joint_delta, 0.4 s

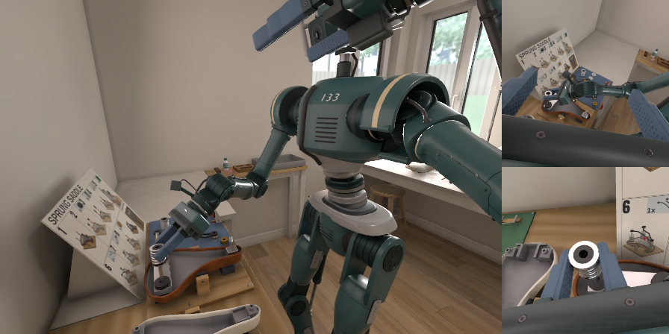R joints 28 3 -45 95 -8 -63 -142, 566 35 148, 81 25 -54, 26 -96 -5, 30. L joints 47 59 14 118 -58 87 -10, 348 246 549, 37 -87 -32, -93 -38 -2, 110. Torso joints 483. Base. Camera 539 553 480, -36 -89 -28, -92 38 -2

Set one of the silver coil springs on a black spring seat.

R496502498492496509505490 L501500499500500500500500 B500500500
